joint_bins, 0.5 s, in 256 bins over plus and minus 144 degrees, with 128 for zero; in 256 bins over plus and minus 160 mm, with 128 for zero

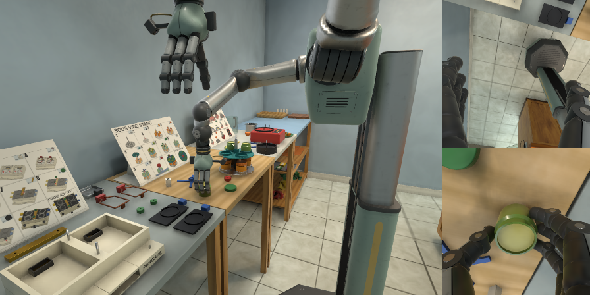R joints 84 -1 -113 73 -66 0 66, 511 44 38, 0 0 -100, -18 98 0, 52, tips 0 -35 145, 23 25 147, 0 34 147, -23 24 147. L joints 8 137 6 119 -76 47 -145, 367 424 461, 0 0 -100, 0 -100 0, 126, tips 0 76 145, 23 -74 147, 0 -74 147, -23 -74 147. Torso joints 859. Base. Camera 149 901 466, 30 -91 -27, -95 -31 -2

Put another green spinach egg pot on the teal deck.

128 128 128 128 128 128 128 68 128 141 125 128 119 126 128 121 127 128 123 126 128 128 128 128 128 128 128 255 128 128 128 128 128 128 128 128 128 128 128 128 128 128 128 128
